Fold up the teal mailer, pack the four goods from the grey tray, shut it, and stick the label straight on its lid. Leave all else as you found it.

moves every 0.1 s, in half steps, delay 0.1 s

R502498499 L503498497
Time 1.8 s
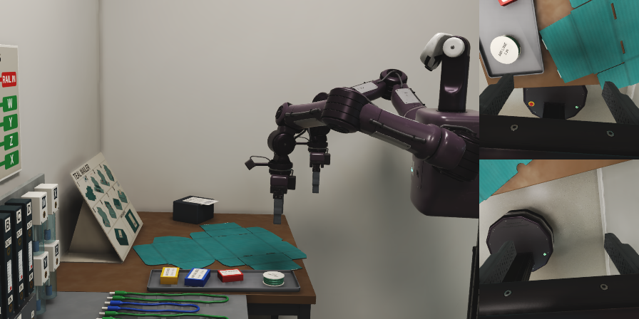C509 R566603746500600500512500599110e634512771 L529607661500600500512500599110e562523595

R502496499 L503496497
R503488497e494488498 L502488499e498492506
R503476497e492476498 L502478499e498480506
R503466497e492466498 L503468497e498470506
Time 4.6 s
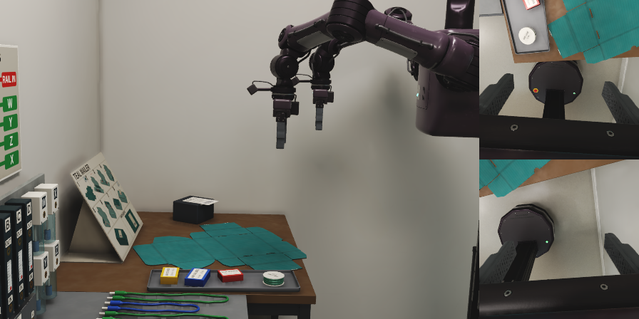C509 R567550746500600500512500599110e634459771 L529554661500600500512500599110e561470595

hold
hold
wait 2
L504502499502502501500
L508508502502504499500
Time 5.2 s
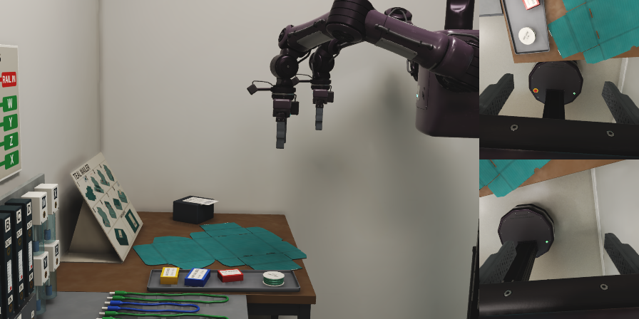C509 R567550746500600500512500599110e634459771 L529554661500600500512500599110e562470595

L512516508504506499500e491524502
L517522513507510498500e490530499
L520528516509512497500e490534499
L523532521511514497500e489544497
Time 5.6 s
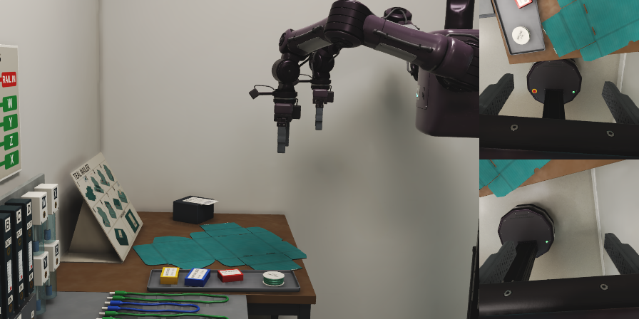C509 R566550746500600500512500599110e634459771 L531558663501600503517497598110e560474594

L527534527513516498500e488554492
L531536530515516498500e490558493
L532538533517516499500e492562491
L532538533519514499500e495568488
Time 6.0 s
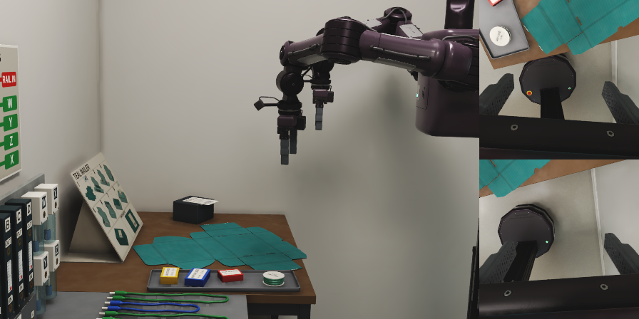C509 R567550746500600500512500599110e634459771 L537567670505599514530486594110e557489591

L532536533521514500500e498576485
L530534532522512503500e504582480
L528532531524510503500e508582480
L524530526524508505500e515584477
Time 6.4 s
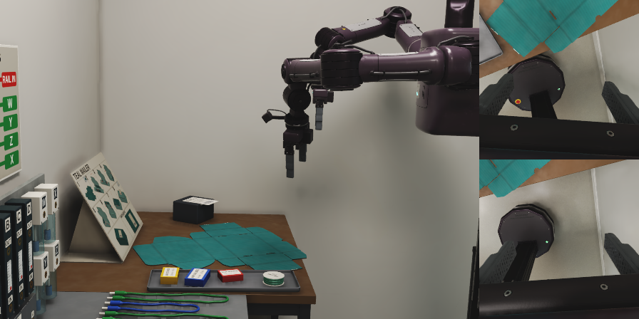C509 R567550746500600500512500599110e634460771 L544575678506596529540471587110e558506586

L519528520523504507500e522584475
L515528513520500508500e529586473
L507526504519496508500e535584473
L502526494516492509500e542582471
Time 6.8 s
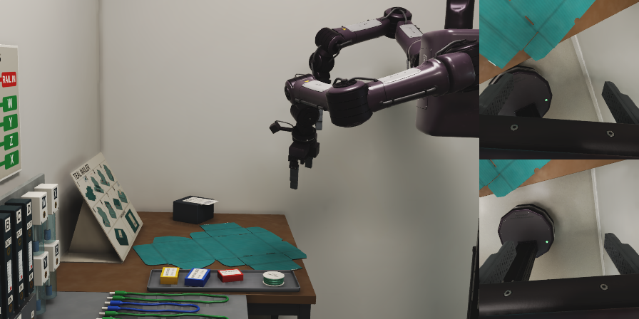C509 R567550746500600500512500599110e634459771 L547581683503591542543461581110e562521582

L497530482512490510500e549578469
L492532472509488511500e555572471
L487536459505484512500e560566468
L487540446498482512500e564560469
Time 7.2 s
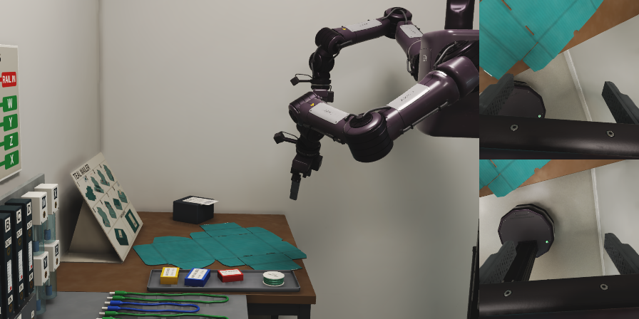C509 R566550746500600500512500599110e634459771 L545589679491586551540456581110e577542572

L488540436495482511500e566552470
L490542428493482510500e568546468
L495544421489484509500e567538470
L499542414485484508500e565532472
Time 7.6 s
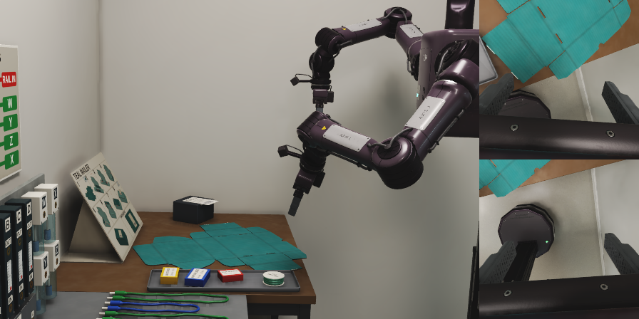C509 R567550746500600500512500599110e634459771 L542597666479586546532462586110e588550566

L502540411483484507500e562524473
L506540410481486507500e559518476
L510536411480486504500e556514479
L513532414480488502500e551510482
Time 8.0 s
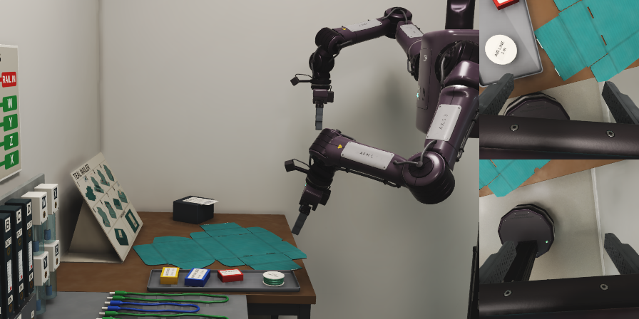C509 R567550746500600500512500599110e634459771 L542607647470590532524475594110e603556559

L514526419480490502500e545506482
L516522425481490501500e538502484
L516518434483492501500e533502489
L514514446485494500500e528502490
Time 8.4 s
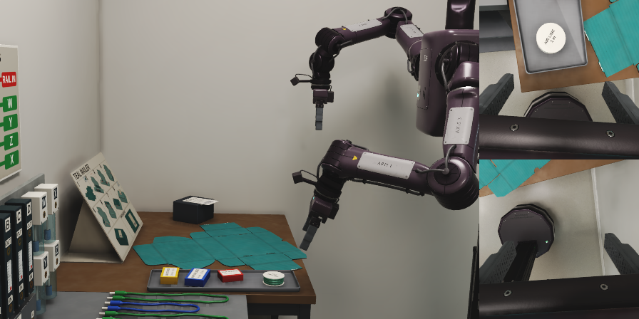C509 R567550746500600500512500599110e634459771 L545614627466593514515491598110e616557554

L513510456487496500500e521500494
L510506467492498500500e514500494
L508504480494498500500e509502498
L505502489
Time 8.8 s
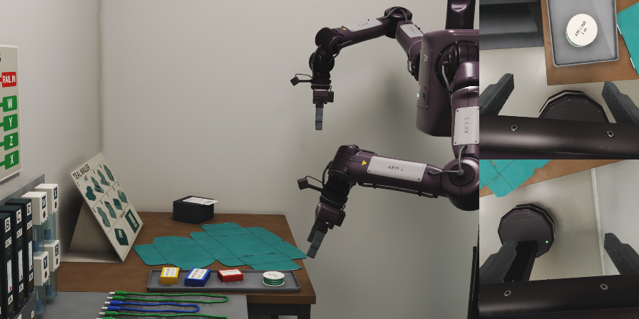C509 R567550746500600500512500599110e634459771 L548616618466594505513499599110e620557552

L503500497500500500500
hold
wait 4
L503498497
hold
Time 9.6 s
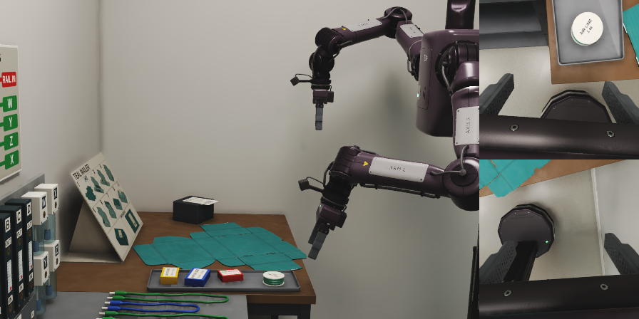C509 R567550746500600500512500599110e634459771 L548616618466594504512500599110e620557552

hold
hold
R501498498
R498498501499500502500
R493500508498500506500
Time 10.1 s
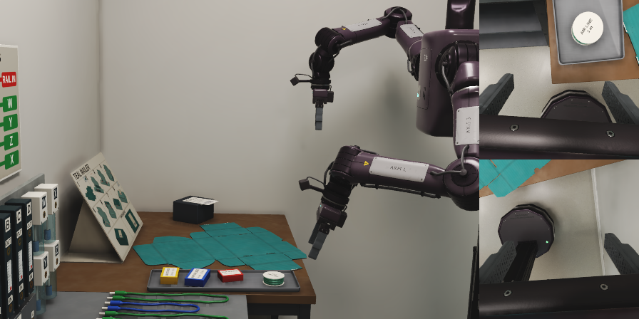C509 R566550746500600500512500599110e634459771 L548616617466594504512500599110e621557552

R487502515499500510500
R481502521498500512500
R477502529497500516500
R471504535498500520500
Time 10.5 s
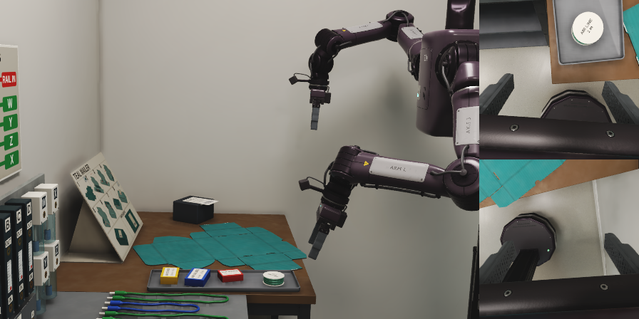C509 R562550750492600498512503599110e636462772 L548616617466594504512500599110e621557552

R466508542497500522500e525546522
R465510548499500523500e525552522
R465514552501502525500
R464520556503504526500
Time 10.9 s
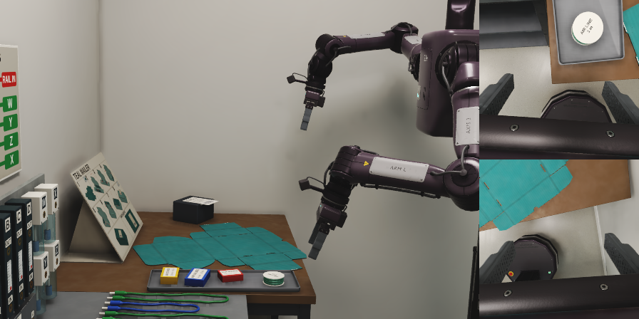C509 R553553762473596497512506599110e644476778 L548616617466594504512500599110e621557552

R466526559503504526500
R468534559505504525500
R469544555506506523500
R472552550506508521500e514590502
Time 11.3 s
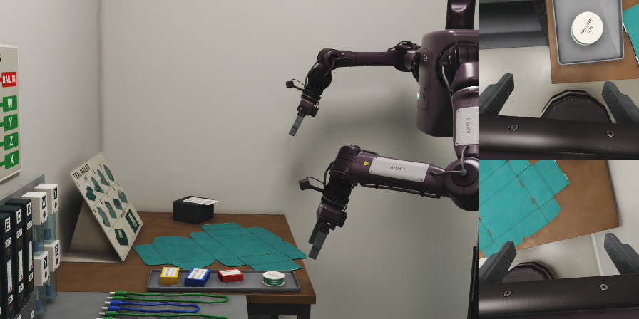C509 R545562776455590501514506599110e650493781 L548616617466594504512500599110e621557552

R473562540509506517500e512602495
R471570527508506515500e502600488
R466572511506506514500e493596481
R464576495507504512500e485600473
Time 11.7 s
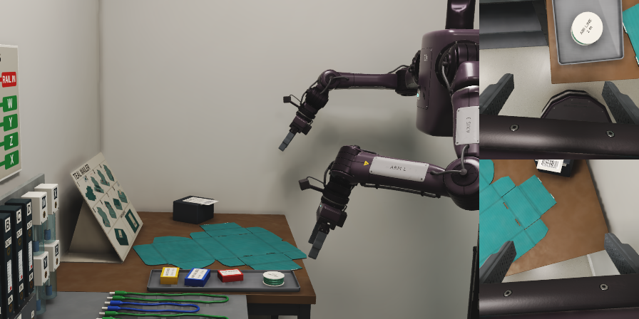C509 R538575783446584507517503598110e651510780 L548616617466594504512500599110e621557552

R458574479505504510500e479602465
R453570463503504509500e472598456
R449568449503502509500e467590450
R448564438502502507500e464582445
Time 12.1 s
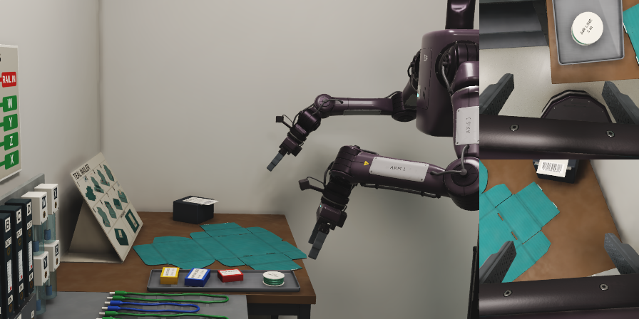C509 R528592778441580511520501598110e646531772 L548616617466594504512500599110e621557552

R449558428501502504500e459574442
R451550420e458566439
R455546413e458558437
R459540408500498500500e459548435
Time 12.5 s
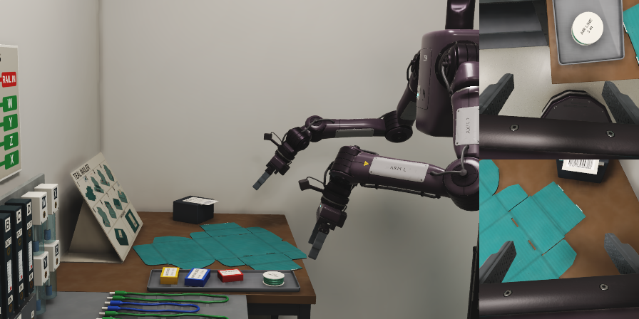C509 R516606761439578512520501598110e638548760 L548616617466594504512500599110e621557552

R463532407501496498500e458540437
R467524409501496496500e458532439
R473520410499496496500e460526444
R475514415499496496500e466520448
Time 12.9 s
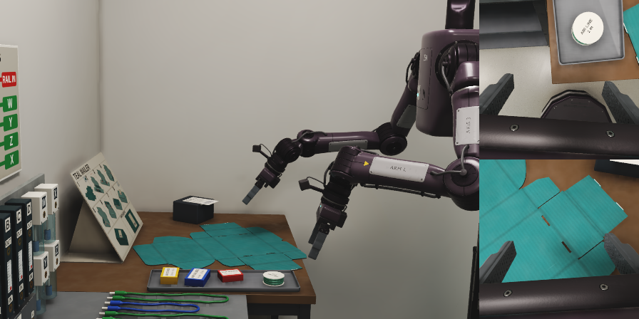C509 R507613741441580510518501598110e629557746 L548616617466594504512500599110e621557552

R481508425501494496500e468516453
R486506435501494496500e472510460
R489502447499496498500e476506468
R492502458499496498500e481504473
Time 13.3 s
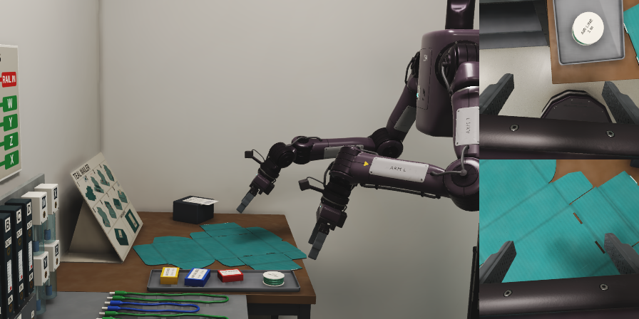C509 R502615724443582508514500599110e622561734 L548616617466594504512500599110e621557552

R497500470e485502481
R500498485e491500489
R501498496500500500500
hold
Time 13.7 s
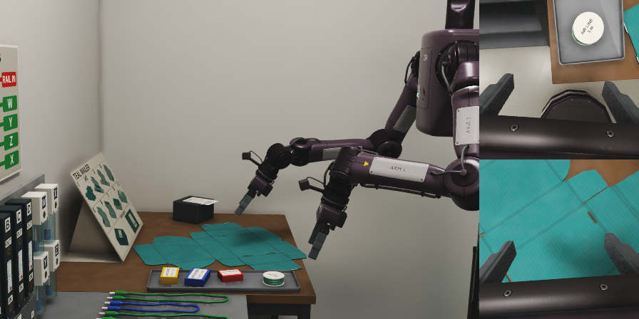C509 R501615720444583507512500599110e621562732 L548616617466594504512500599110e621556552

hold
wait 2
R504496501
hold
hold
